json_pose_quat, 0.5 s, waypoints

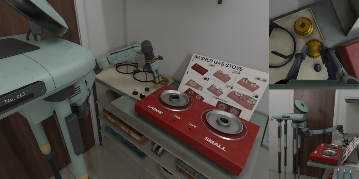R 824 -104 933, 34 -20 -92, -50 -86 0, 40. Base. Camera -103 -522 1459, 71 46 -53, 55 -83 3
{"arm": {"position": [0.824, -0.104, 0.933], "rotation": [0.052, 0.946, -0.255, 0.192], "gripper": 0.040}, "base": [0.000, 0.000, 0.000]}

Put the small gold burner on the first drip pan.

{"arm": {"position": [0.750, -0.157, 1.012], "rotation": [0.064, 0.932, -0.302, 0.188], "gripper": 0.030}}
